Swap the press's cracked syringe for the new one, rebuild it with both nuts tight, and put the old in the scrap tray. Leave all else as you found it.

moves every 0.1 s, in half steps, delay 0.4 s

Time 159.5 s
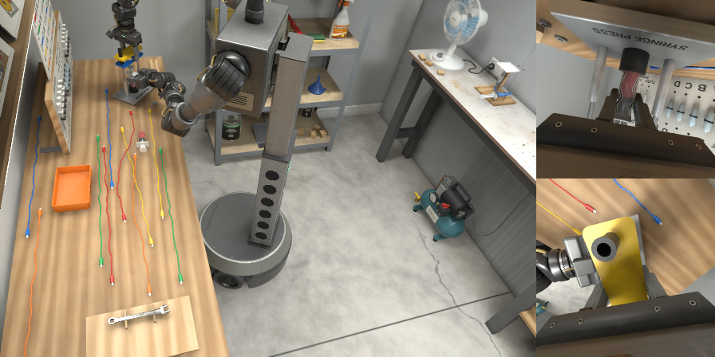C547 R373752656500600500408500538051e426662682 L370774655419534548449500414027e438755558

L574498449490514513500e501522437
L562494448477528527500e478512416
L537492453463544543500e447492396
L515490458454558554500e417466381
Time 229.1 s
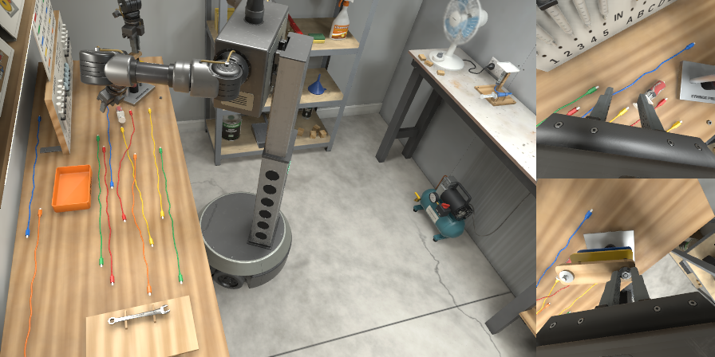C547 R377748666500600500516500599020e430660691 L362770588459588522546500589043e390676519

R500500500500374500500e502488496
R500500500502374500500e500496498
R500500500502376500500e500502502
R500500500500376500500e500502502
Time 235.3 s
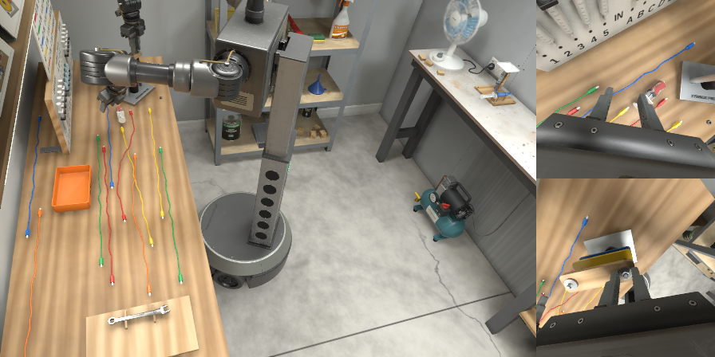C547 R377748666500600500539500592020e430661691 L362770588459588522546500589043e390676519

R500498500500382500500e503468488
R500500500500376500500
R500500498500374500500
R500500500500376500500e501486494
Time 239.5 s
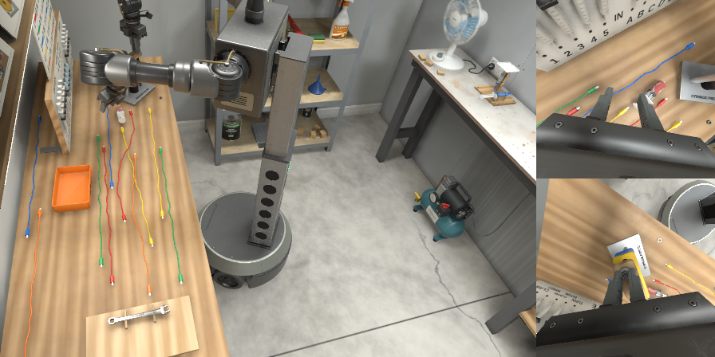C547 R377748666500600500574500432012e430659691 L362770588459588522546500589043e390676519

R500500500500618500500e500500500
R500500500500616500500e500498498
R500500500500616502500e500500500
R500500500500618502500e500500500
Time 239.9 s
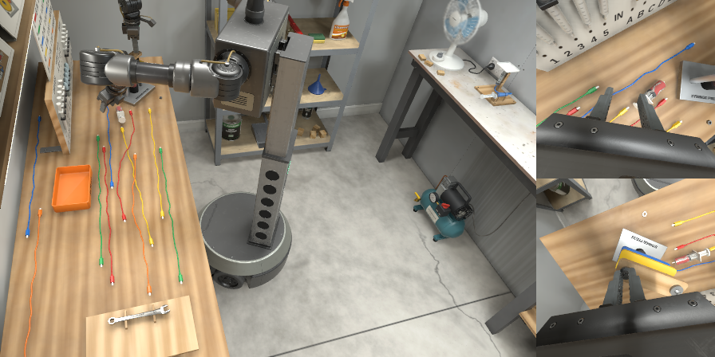C547 R377748666500600500499500400012e430660691 L362770588459588522546500589043e390676519

R500500500500616500500e500500500
R500500500500616500500e500498498
R500500500500618500500e500498498
R500500500500616500500e500502500
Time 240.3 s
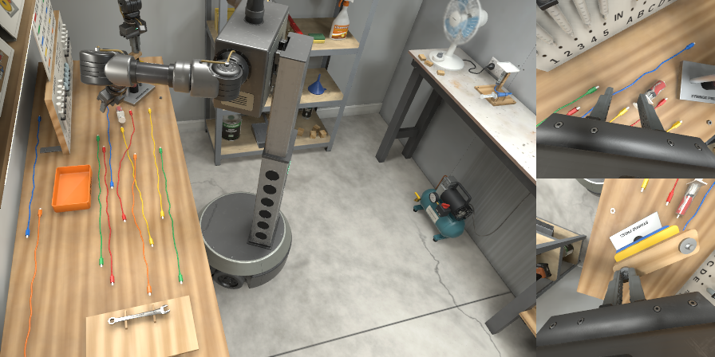C547 R377748666500600500432500426012e430660691 L362770588459588522546500589043e390677519

R500500500500616500500e502498502
R500500500500616500500e500502500
R502500500500618500500e500500500
R502500500500618500500e500500500
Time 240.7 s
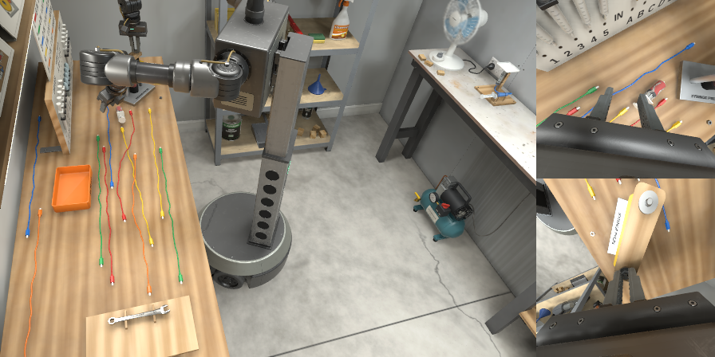C547 R377748666500600500401500511012e430660691 L362770588459588522546500589043e390676519

R502500500500616500500e502498502
R502500500500610500500
R502500500500572500500
hold
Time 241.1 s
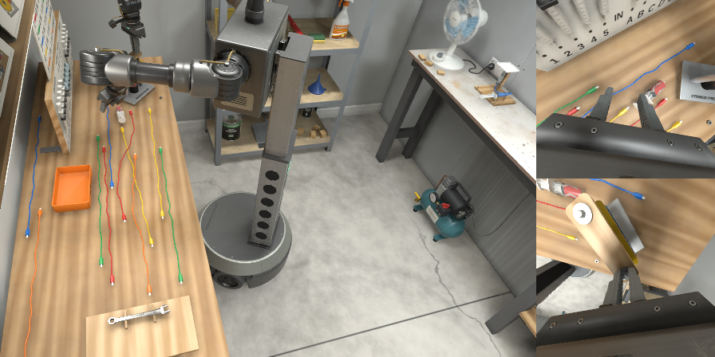C547 R377748666500600500441500580012e430659691 L362770588459588522546500589043e390676519

hold
hold
R502500500500502500512
hold
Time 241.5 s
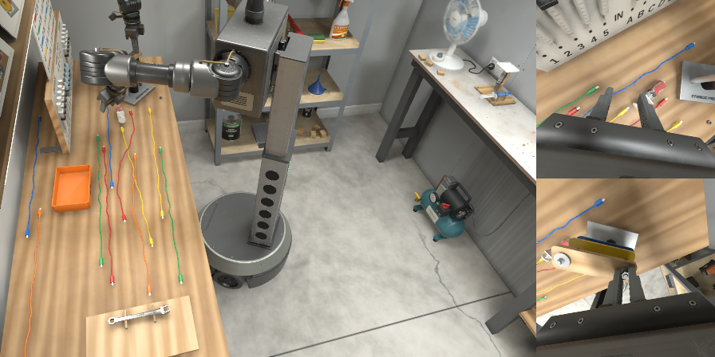C547 R377748666501600500498500600012e430661691 L362770588459588522546500589043e390677519

hold
hold
R498492500e502488498
R498482500e504480498
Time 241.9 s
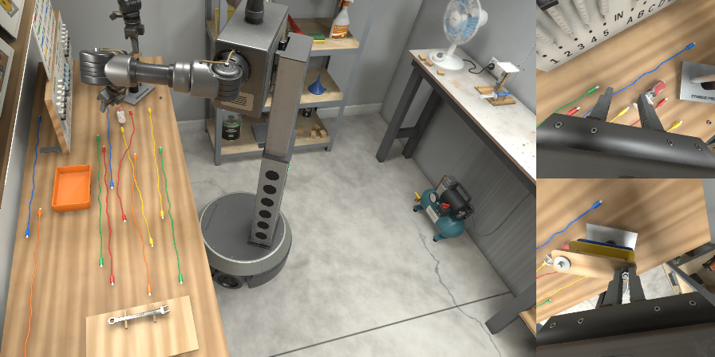C547 R378748666501600500499500600024e430661691 L362770588459588522546500589043e390677519

R505474495500496502500e508466499
R517474490500488500500e510466503
R534478482500474500500e513470510
R555490469500456500500e519478522
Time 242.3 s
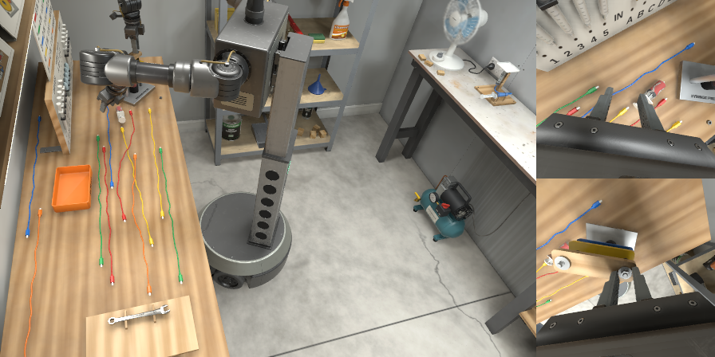C547 R377747666500600500500500600024e430659691 L362770588459588522546500589043e390676519

R571504455500438500500e519484524
R584516448500426500500e514488518
R581534452500422500500e505504511
R568558460500422498500e495532509
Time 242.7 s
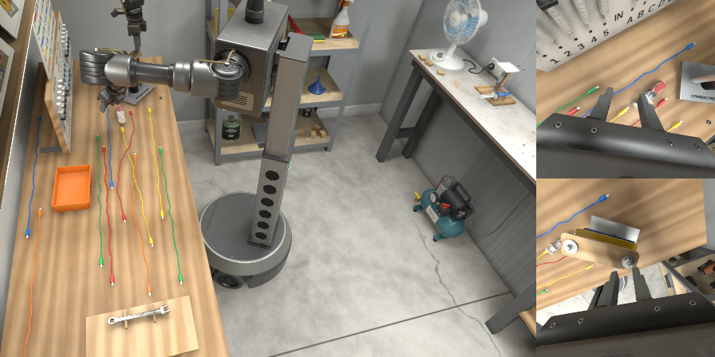C547 R384743662500600500482500598024e433653693 L362770588459588522546500589043e390677519

R547584472500424498500e484552498
R528600483500422498500
R513606492500422500500
R505610495500422500500
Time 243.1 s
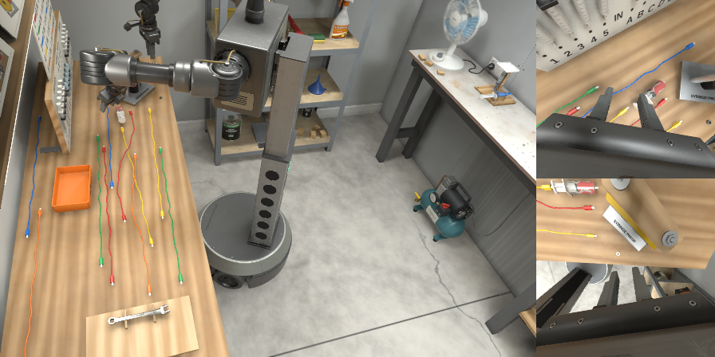C547 R400749653500600500434499575024e434654696 L363770588459588522546500589043e390677519

R504602498500426500500
R502592500500434500500
R500568500500450500500
R500546500500466500500e498540500 Le500498500
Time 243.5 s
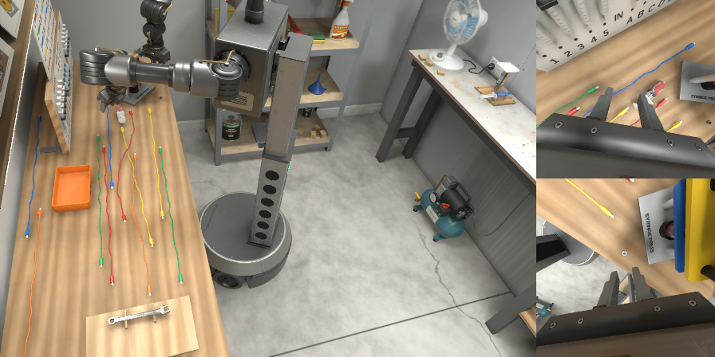C547 R404768650500600500406500535024e431664695 L362770588459588522546500589043e390676519

R500524500500482502500
R500510502500494502500
R500500500
hold
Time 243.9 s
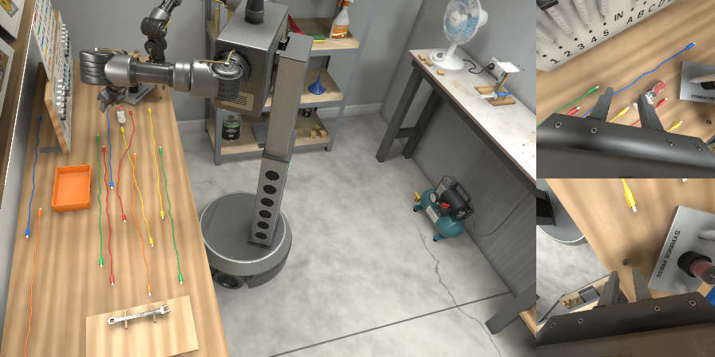C547 R404785650501600500400501493024e428676691 L362770588459588522546500589043e390676519

hold
hold
hold
hold
R500498500
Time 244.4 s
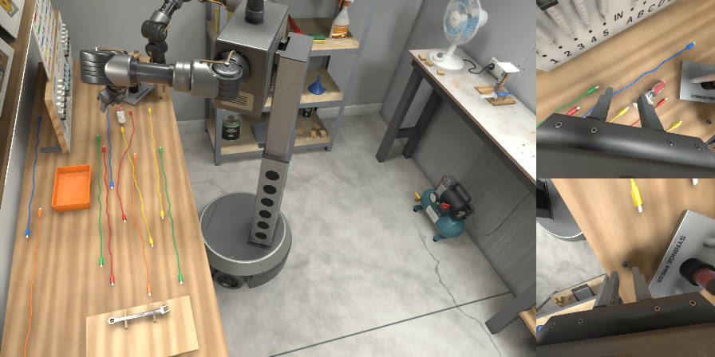C547 R404787650500600500401500488024e428680692 L362770588459588522546500589043e390676519

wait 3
R500510500
R502520500
R502536500
R502544500e502546500
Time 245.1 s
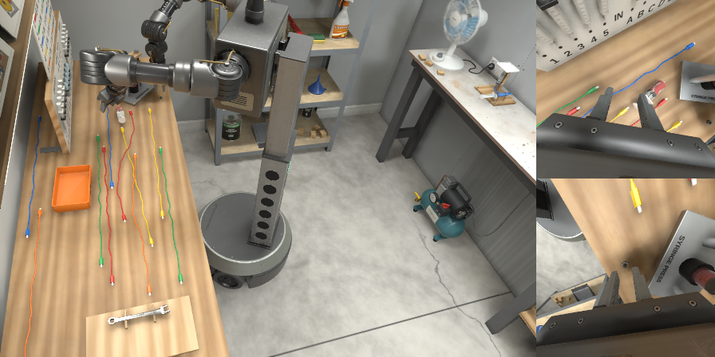C547 R404787650500600500401500488024e428680692 L362770588459588522546500589043e390676519

R500540500e504546502
R502528502e507536505
R500514500
R502508500
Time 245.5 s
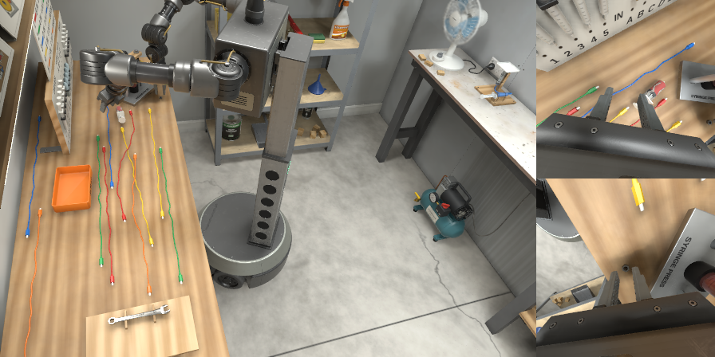C547 R404794650500600500401500488024e428685691 L362770588459588522546500589043e390676519

hold
hold
R500498500500500500484
hold
